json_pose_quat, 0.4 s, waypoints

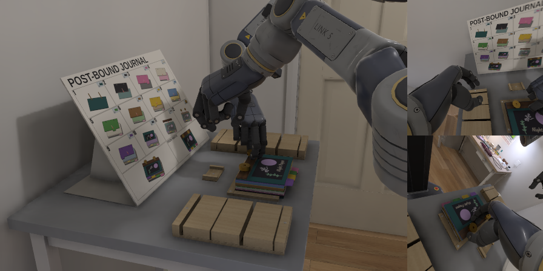R 444 -42 58, 0 0 -100, -50 87 0, 30, tips 15 24 124, 23 69 126, 6 69 125, -10 40 65, -21 39 59. L 462 157 192, 9 -33 -94, -96 -30 1, 26, tips 15 -26 124, 24 -67 125, 6 -68 125, -10 -40 66, -21 -39 59. Base. Camera 281 813 414, 30 -89 -34, -95 -31 -3
{"right": {"position": [0.444, -0.042, 0.058], "rotation": [0.001, -0.259, 0.966, 0.002], "gripper": 0.030, "thumb": [0.015, 0.024, 0.124], "index": [0.023, 0.069, 0.126], "middle": [0.006, 0.069, 0.125], "ring": [-0.010, 0.040, 0.065], "little": [-0.021, 0.039, 0.059]}, "left": {"position": [0.462, 0.157, 0.192], "rotation": [0.106, 0.793, -0.584, 0.137], "gripper": 0.026, "thumb": [0.015, -0.026, 0.124], "index": [0.024, -0.067, 0.125], "middle": [0.006, -0.068, 0.125], "ring": [-0.010, -0.040, 0.066], "little": [-0.021, -0.039, 0.059]}, "base": [0.000, 0.000, 0.000]}

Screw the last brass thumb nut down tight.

{"right": {"position": [0.446, -0.044, 0.057], "rotation": [0.000, -0.662, 0.749, 0.000], "gripper": 0.019, "thumb": [0.015, 0.029, 0.124], "index": [0.023, 0.062, 0.126], "middle": [0.007, 0.064, 0.125], "ring": [-0.010, 0.041, 0.066], "little": [-0.021, 0.039, 0.060]}, "left": {"position": [0.462, 0.158, 0.192], "rotation": [0.107, 0.793, -0.584, 0.137], "index": [0.024, -0.068, 0.125]}}
